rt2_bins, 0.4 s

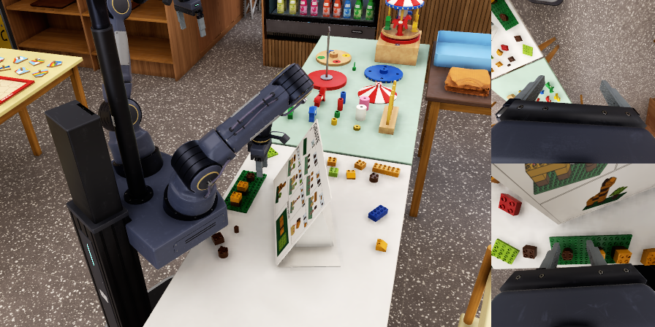R 417 -78 79, 0 0 -100, -86 -51 0, 52. L 501 368 459, 11 0 -99, -1 100 0, 110. Base. Camera -545 -1116 1118, 53 62 -58, 74 -67 -5

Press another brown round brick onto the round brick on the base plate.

0 128 128 128 128 128 128 135 128 128 128 128 128 128 0 124 153 101
